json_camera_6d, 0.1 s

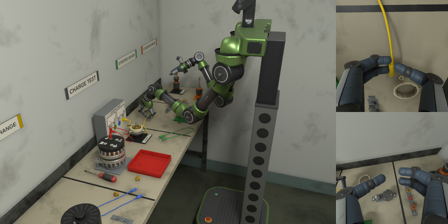R 21 -282 2157, -74 33 58, 44 -41 80, 24, tips 0 -21 129, 12 21 131, -12 20 131. L -143 41 2032, 1 90 45, -90 -19 40, 5, tips 0 12 128, 12 -9 130, -12 -11 130. Base. Camera 964, -2 -90 -44
{"right": {"position": [0.021, -0.282, 2.157], "rotation": [-0.502, -0.850, -0.158, 0.440, -0.408, 0.800], "gripper": 0.024, "thumb": [0.000, -0.021, 0.129], "index": [0.012, 0.021, 0.131], "middle": [-0.012, 0.020, 0.131]}, "left": {"position": [-0.143, 0.041, 2.032], "rotation": [-0.441, 0.405, -0.801, -0.897, -0.186, 0.401], "gripper": 0.005, "thumb": [0.000, 0.012, 0.128], "index": [0.012, -0.009, 0.130], "middle": [-0.012, -0.011, 0.130]}, "base": [0.000, 0.000, 0.000]}

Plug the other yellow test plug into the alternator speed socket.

{"right": {"position": [0.021, -0.282, 2.158], "rotation": [-0.502, -0.850, -0.158, 0.440, -0.408, 0.800], "gripper": 0.025, "thumb": [0.000, -0.021, 0.129], "index": [0.012, 0.021, 0.131], "middle": [-0.012, 0.020, 0.131]}, "left": {"position": [-0.144, 0.028, 2.026], "rotation": [-0.442, 0.405, -0.801, -0.897, -0.184, 0.402], "gripper": 0.000, "thumb": [0.000, 0.003, 0.123], "index": [0.012, -0.003, 0.126], "middle": [-0.012, -0.002, 0.126]}, "base": [0.000, 0.000, 0.000]}
